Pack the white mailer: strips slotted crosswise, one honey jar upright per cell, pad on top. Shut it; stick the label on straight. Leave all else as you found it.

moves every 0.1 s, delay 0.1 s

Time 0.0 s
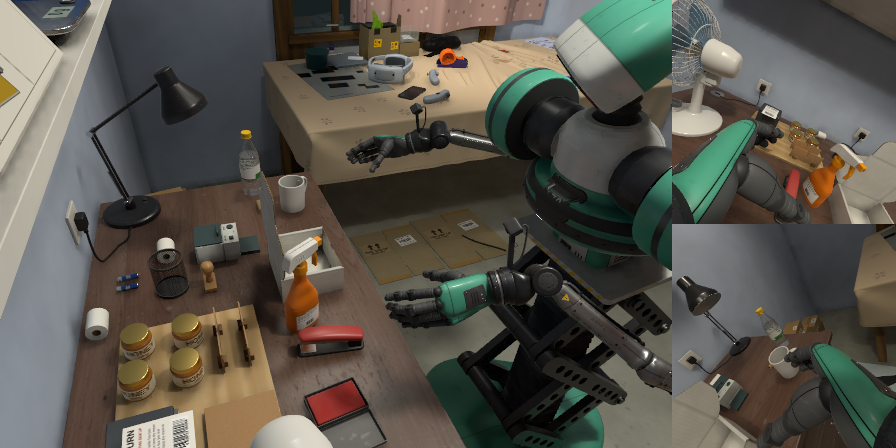C536 R520653537424543452450508586096t515488623i521606624m504606625r487607622l472604602e653644530 L537646406431542558568512572096t515512623i521394624m504394625r487393622l472396602e655662356

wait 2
Li501500500r500511501l500502501
Li502500500m501500500r500542494l502524507
Li502500500m502500500r502563467l506554496
Lr503551448l507561468
Lr502523457l504537454
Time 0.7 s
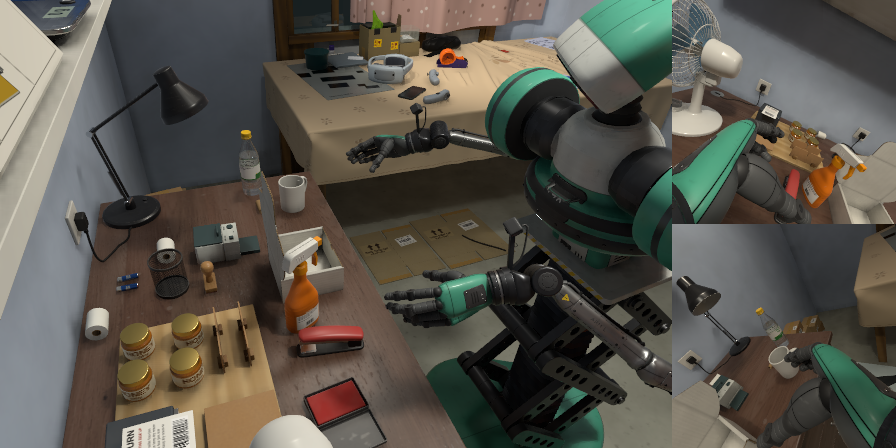C536 R520653537424544452450508586096t515488623i521606624m504606625r487607622l472604602e653644530 L537646406431542558568512572096t515512623i523395624m505394625r488438613l474424609e655662356

Ll502511464
Ll500500487
Lr500500498l501500498
Lr500500498l501500498
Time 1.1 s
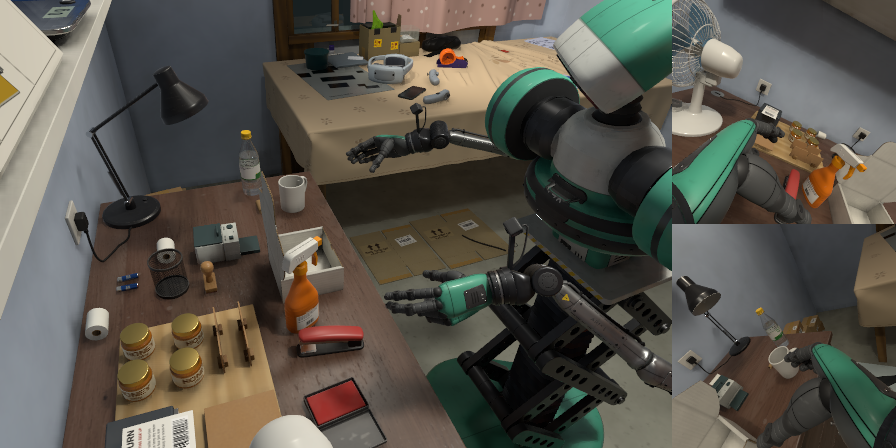C536 R520653537424544452450508586096t515488623i521606624m504606625r487607622l472604602e653644530 L537646406431542558568512572096t515512623i523394624m506394625r490461570l479462563e655662356

Ri501500500r500489501l500498501 Lr500500498
Ri502500500m501500500r500458494l502476507 Lr500500498l500500498
Ri502500500m502500500r502437467l506446496
Rm502500500r503450448l507439468 Lr500499499l500500499
Rr502477457l505462455 Lr500499499l500499499
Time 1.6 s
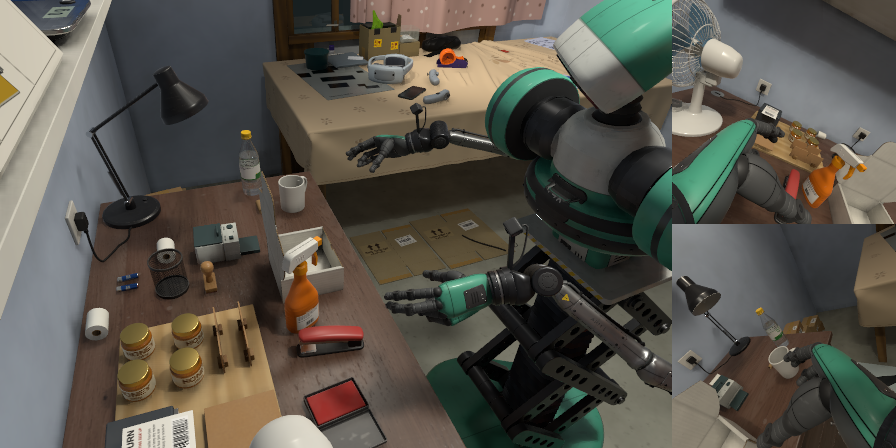C536 R520653537424544452450508586096t515488623i523605624m505606625r488562613l474576609e653644530 L537646406431542558568512572096t515512623i523394624m506394625r490461568l479462561e655662356

Rl501489465
Rl500500486
Ri500498501r500501495l500501494 Li500502501r500500499
R497500495501498500500t500506501i500491501m500494500 L498497500499502499500t500494501i500509501m500506500
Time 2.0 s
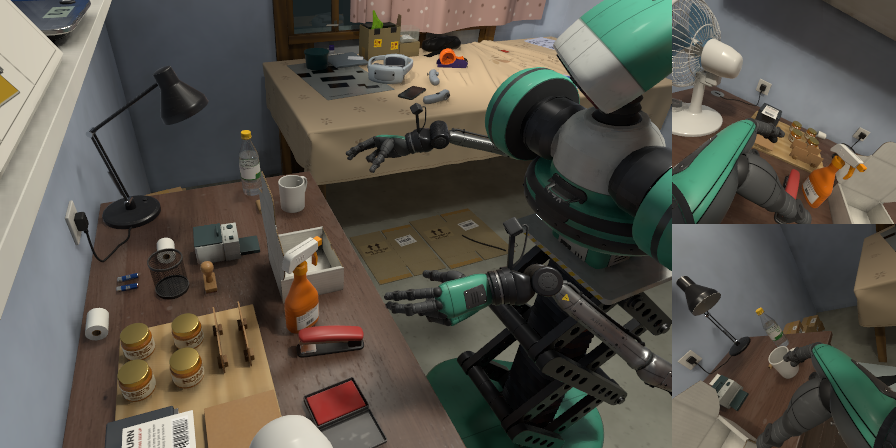C536 R521653537424544452450508586096t515488623i523606624m506606625r490539570l478538563e653644530 L537646406431542558568512572096t515512623i523394624m506394625r490460567l479461560e655662356

R493501487503495501500t500511501i500486501m500488500 L495494499496504498500t500489501i500514501m500512500
R487502476506491502500t500511501i501488500m500488500 L491489497493507497500t500489501i501512500m500512500
R481503465508488503500t500512500i501490500m500488500 L487484496491510495500t500488500i501510500m500512500
R478503459509486504500t500513500i500489500m500488500 L484479494489513494500t500487500i500511500m500512500
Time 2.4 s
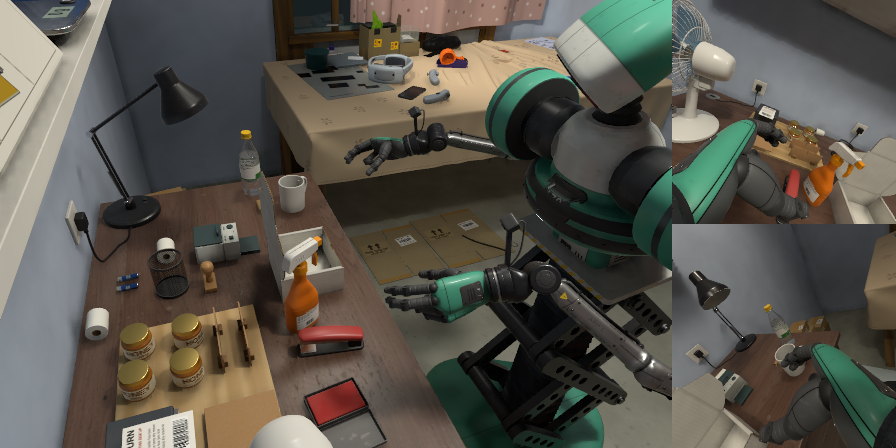C536 R518653531427545449444504583081t515498624i523592626m506596625r490540566l478539560e651645532 L535644406435547560572514567081t515502624i523408626m506405625r490460566l479461560e650660351

R478502456510484504500t500512500i500488500m500488500 L482476493488515494500t500488500i500512500m500512500
R479500455511484504500t500513500i500489500m500488500 L480472490489516494500t500487500i500511500m500512500
R480499455511484504500t500511500i500488500m500488500e469505518 L478467487491516495500t500489500i500512500m500512500
R480497455511484504500t500510500i500487500m500488500e466503519 L477462481496516497500t500490500i500506500m500512500
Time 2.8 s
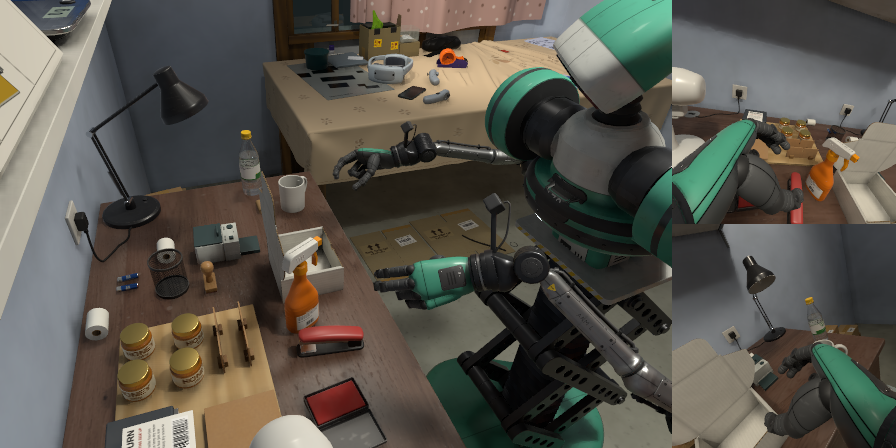C536 R509654513436549440428489568052t515512624i524578626m506581625r490540566l478539560e641649537 L528636403453562562586517548052t515488624i524422626m506419625r490460566l479461560e633649339

R481496454511485503500t500509500i500488500m500488500e462502519 L477459475503515499500t500491500i500506500m501505500
R483493454512485503500t500509500i500494500m500489500 L479459471511511503500t500498500m501505500
R485491453512485503500t500510500i500496500m500495500 L484465470515506506500t500497500m500502500
R487486453512485503500t500503499i500496499m500498499 L487469473514504511500t500498499i500503499m500503499
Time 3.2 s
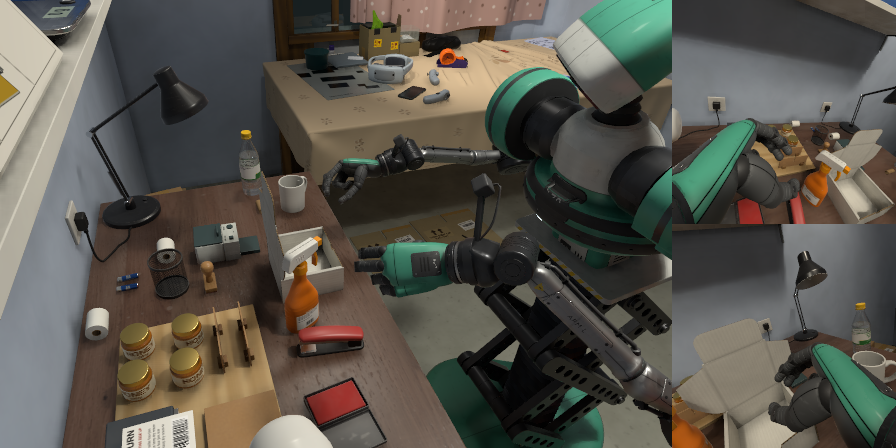C536 R501653493448556436415475547025t515524624i524564626m506566626r490540566l478539560e625650544 L519619394467561572594515530032t515477624i524430626m507429625r490460566l479461560e624637332

R489483454513486503500t501515495i499490497m500492496r500500498l501500498 L488471478510504515500t501490498i499506498m500505498r500499498l500500498
R492480454514487502500t500501500i500499500m500499500r500500499l501500500 L488474483504504518500t500499500i500501500m500501500r500499500l501500500
R496476453515487502500t501508498i499497499m500497499r500500499l500500499 L489478488499503519500t500495500i500502500m500502500r500500499l500500499
R499473453515488501500t501513496i499495498m500495498r500500497l500500498 L491482493496502519500t499504501i500497501m500497501r500500501l500500501
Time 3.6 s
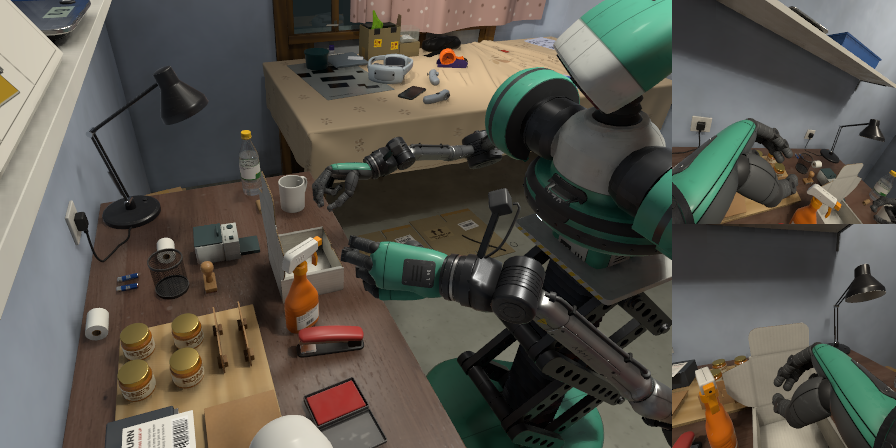C536 R497647473458567438409464523007t516536622i523557624m506559623r490540565l479539559e603648549 L514606385462544582592530527022t516471623i523435624m507434624r490459565l479461559e624638333

R502472453516490501500t500497501i500502501m500501501r500500501l500500501 L492484495494502519500
R504476454517491501500t499492503i501506502m500504502l500500501 L493486496492502518500r500500501
R504482453517491500500 L494487498492502518500t500501500
R504489452517492500500 L494488499492502517500
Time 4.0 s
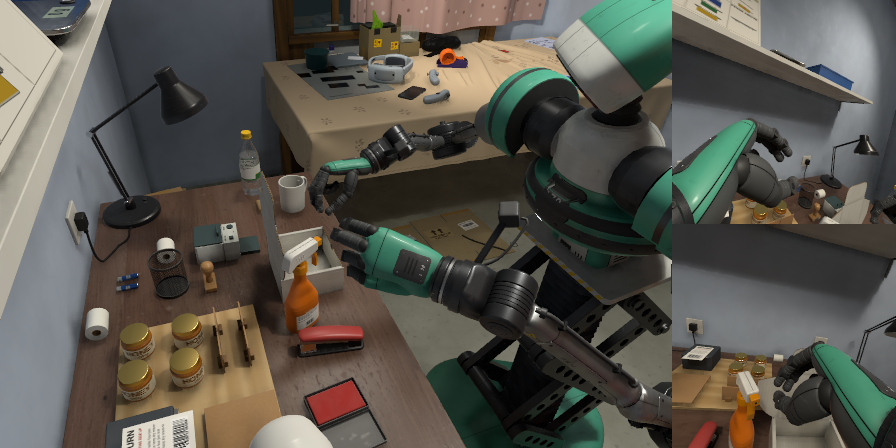C536 R498638454465580450408460500009t515536623i523559625m506560624r490540565l479539559e578641547 L510599382454539580581555520028t515475624i523432625m507432625r490460566l478461559e621641335

R505495451518492500500 L494490499491502516500
R505501451519493500500 L496491500492501514500
R505506451518494499500 L498494500494500510500
R506511450518494499500 L499497501497500506500
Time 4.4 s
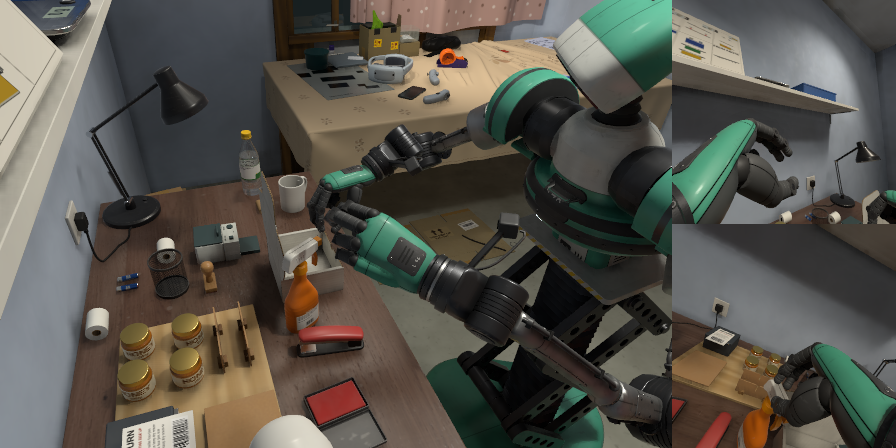C536 R500636435470591470409463479015t515532624i524562626m506562625r490540566l478539559e558642527 L507594382447537577566575510028t515474624i523432625m507431625r490460566l478461559e616643340

R506515451519495500500
R506520451519495500500
R505524451518496499500
R505527452518496499500e492489447
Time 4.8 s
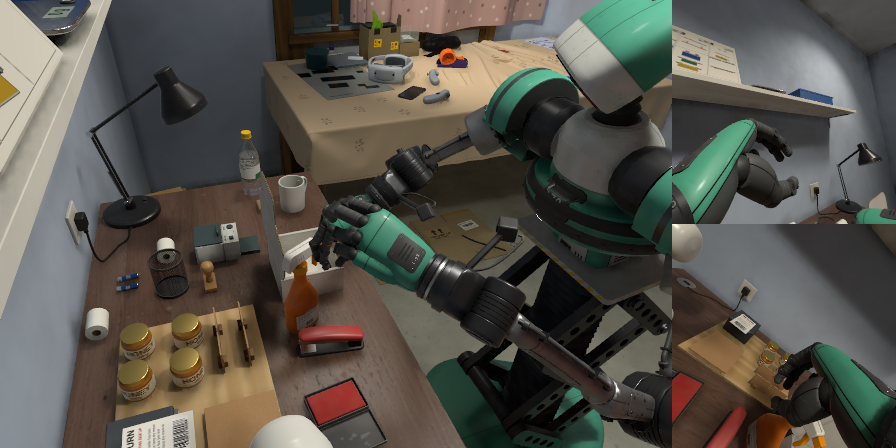C536 R502643415472596494411472463015t515532624i524562626m506562625r490540566l478539559e548641503 L507593382445536576562578508028t515474624i523432625m507431625r490460566l478461559e615644341

R505528452519496499500
R505530452519496499500
R505532452518496499500
R505533455517496500500e511485446
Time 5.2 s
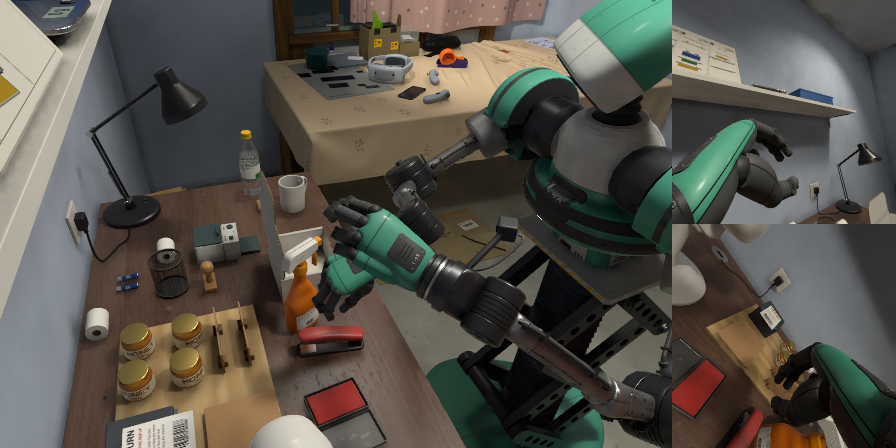C536 R504655395474594520413486452015t515532624i524562626m506562625r490540566l478539559e546636479 L507593382445536576562578508028t515474624i523432625m507431625r490460566l478461559e616644341

R504535458517495500500e512477448
R500532472512496499500e509478463 L500499500
R496525491e502487486
R496517502500500500500e498497501
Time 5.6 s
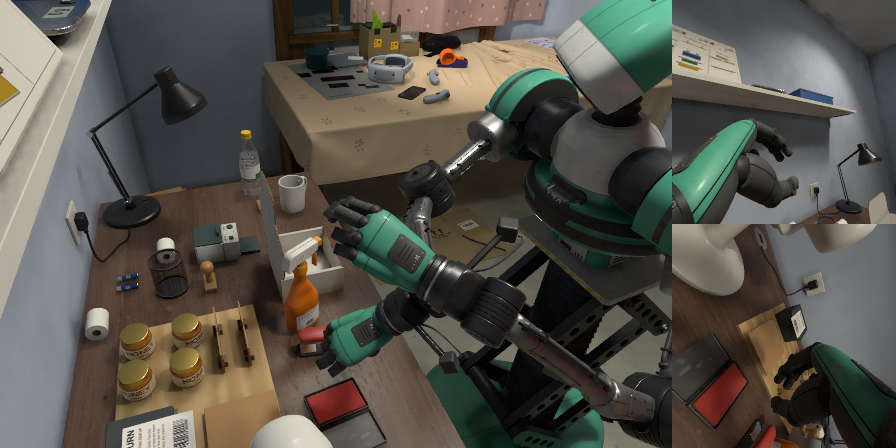C536 R505668379472587542416500445015t515532624i524562626m506562625r490540566l478539559e551627458 L507593381445536576562578508028t515474624i523432625m507431625r490460566l478461559e615644341

Re498500504
R500502502
hold
hold
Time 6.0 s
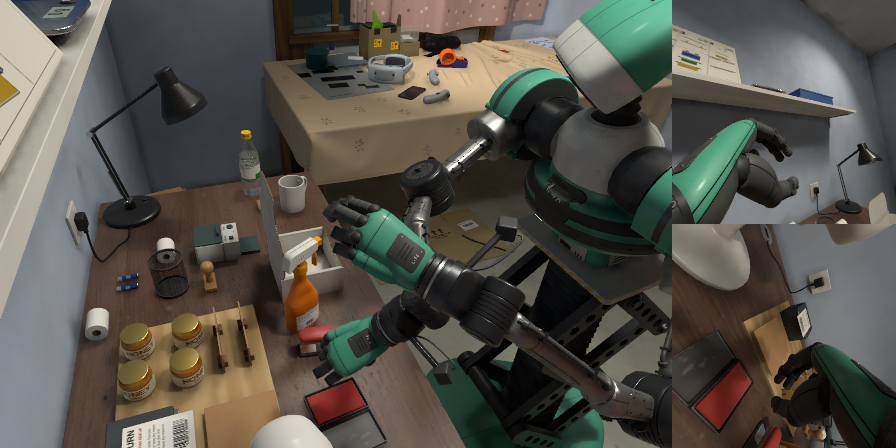C536 R504673380472586542416500445015t515532624i524562626m506562625r490540566l478539559e550626458 L507593382445536576562578508028t515474624i523432625m507431625r490460566l478461559e615644341

hold
hold
B504501495
B511503487
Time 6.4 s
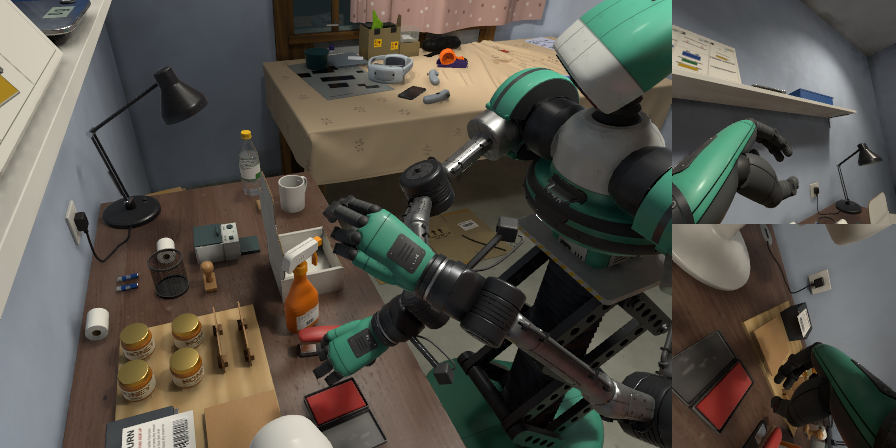C536 R504673380472586542416500445015t515532624i524562626m506562625r490540566l478539559e550626458 L507593382445536576562578508028t515474624i523432625m507431625r490460566l478461559e615644341

B519506479
B525508472
B531509467
B534509463
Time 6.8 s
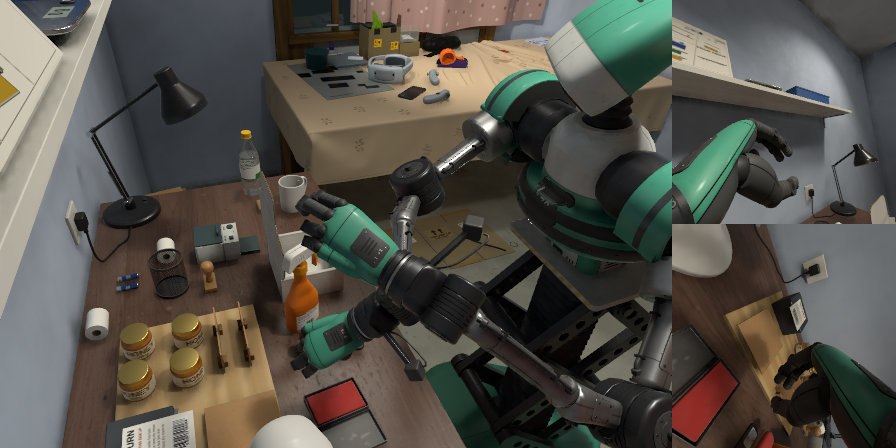C536 R492673384475586544413500451015t515532624i524562626m506562625r490540566l478539559e545626459 L495593386451536579562578503028t515474624i523432625m507431625r490460566l478461559e603644338

B535509460
B535509460
B534509463
B530509467
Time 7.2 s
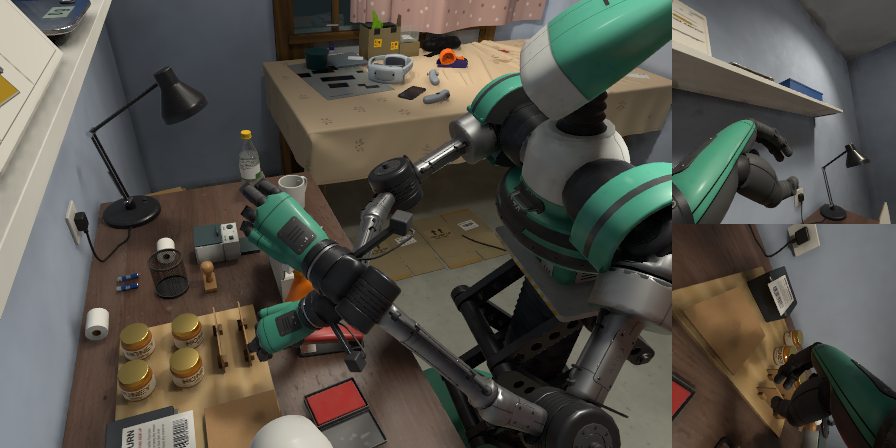C536 R473673393481587546408500462015t515532624i524562626m506562625r490540566l478539559e534626461 L476593394460536584562578496028t515474624i523432625m507431625r490460566l478461559e578644334

B525507472
B518505479
B511503488
hold
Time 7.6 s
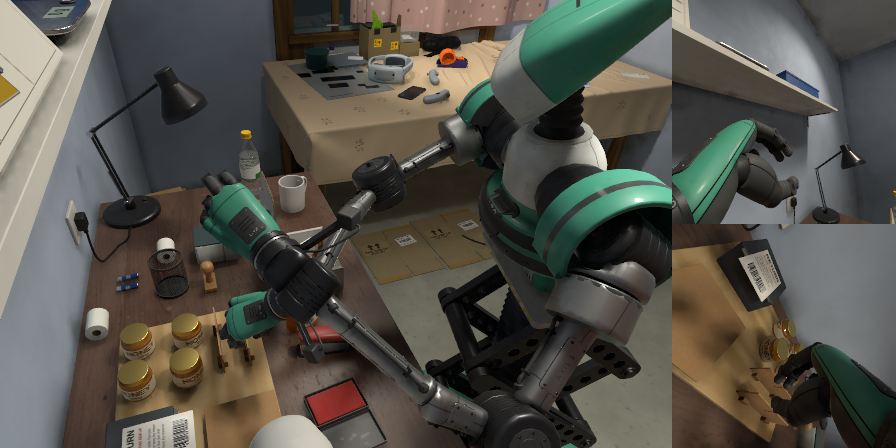C536 R461673400484587548405500469015t515532624i524562626m506562625r490540566l478539559e526626463 L463594400467536587562578492028t515474624i523432625m507431625r490460566l478461559e560644333

hold
hold
hold
hold
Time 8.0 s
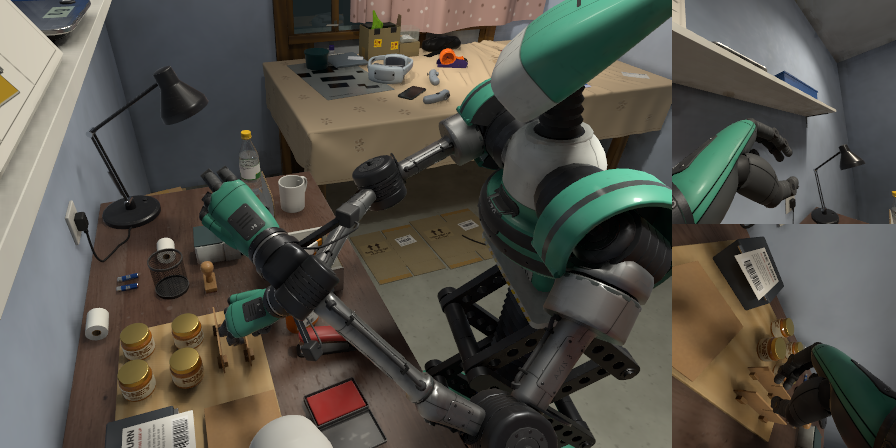C536 R461673400484587548405500469015t515532624i524562626m506562625r490540566l478539559e526626463 L464593401467536587562578491028t515474624i523432625m507431625r490460566l478461559e558644333

hold
hold
hold
R499506503e498499503
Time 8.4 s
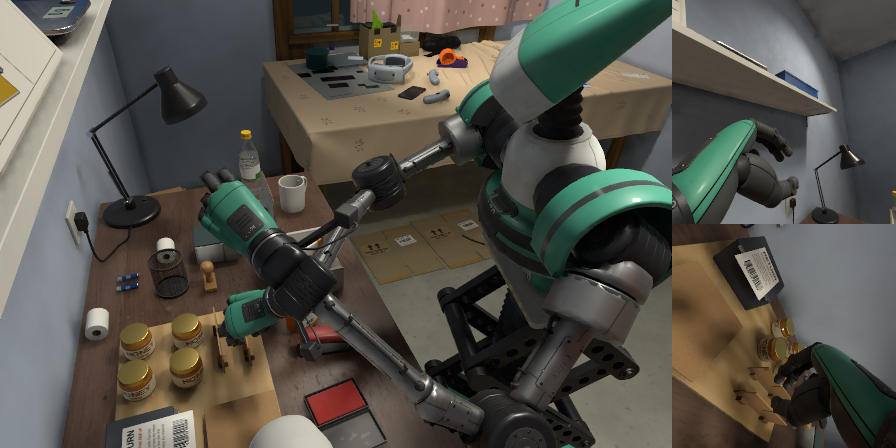C536 R460673400484587548405500469015t515532624i524562626m506562625r490540566l478539559e525626463 L464593401467536587562578491028t515474624i523432625m507431625r490460566l478461559e558644333

R498514507e497497506
R496521511e496496508
R496524512e498500508
R497526513e500506508
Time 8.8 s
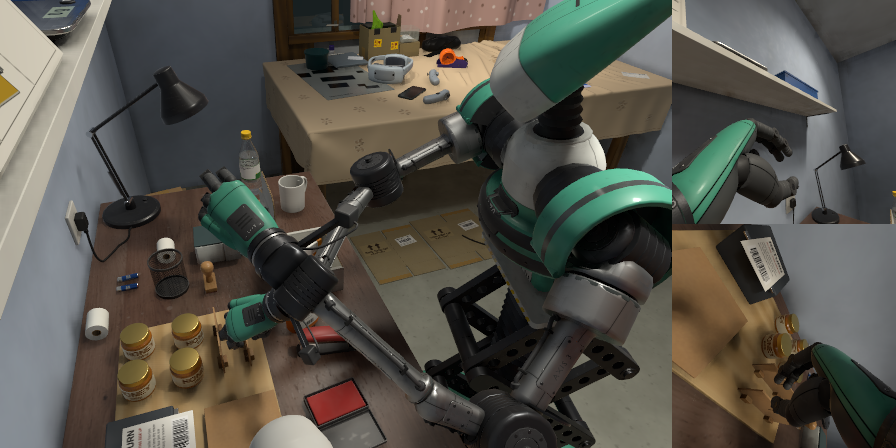C536 R459680403484586548405500469015t515532624i524562626m506562625r490540566l478539559e525625465 L464593401467536587562578491028t515474624i523432625m507431625r490460566l478461559e558644333

R497524512
R496519511
R497514508
R499508504
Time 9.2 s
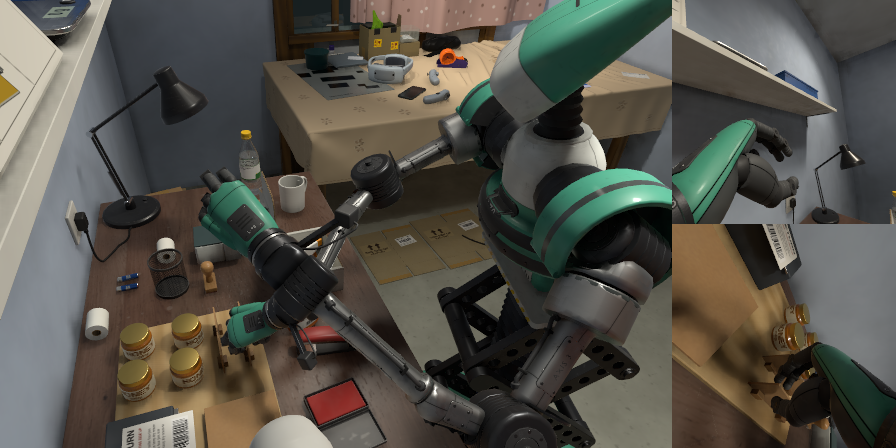C536 R458689408484587548405500469015t515532624i524562626m506562625r490540566l478539559e525628468 L464593401467536587562578491028t515474624i523432625m507431625r490460566l478461559e558644333

hold
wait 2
Rt500506500i500494500m500496500 Lt500502500i500498500m500499500
hold
Ri500494500m500495500
